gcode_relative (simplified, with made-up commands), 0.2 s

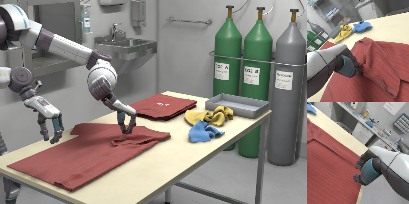R 738 -156 135, 1 0 -100, 99 12 1, 23, tips 21 37 153, 30 80 154, 6 80 154. L 762 278 25, 0 0 -100, -48 -88 0, 0, tips 17 -51 154, 29 -63 155, 6 -61 154. Base. Camera 1993 -1206 764, -56 77 -29, 81 59 0

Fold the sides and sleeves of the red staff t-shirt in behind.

T1 G91 G1 X0.0 Y0.0 Z0.0 A0.0 B0.0 C0.0 S22.8
T2 G91 G1 X-1.6 Y1.3 Z5.0 A0.0 B0.0 C0.0 S0.1
